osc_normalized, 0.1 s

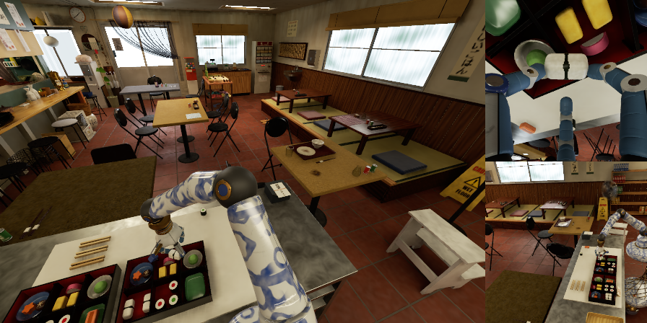R 510 231 906, 8 -10 -99, 89 46 2, 53, tips 0 -36 147, 31 19 147, -28 16 145. Base. Camera 24 122 1598, 79 -27 -55, -32 -95 0

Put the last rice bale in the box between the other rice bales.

[-0.107, 0.112, 0.005, -0.028, -0.028, -0.238, 0.46, 0.000, 0.000, 0.000, 0.000, 0.000, 0.000, 0.000, 0.000, 0.000, 0.000, 0.000, 0.000]
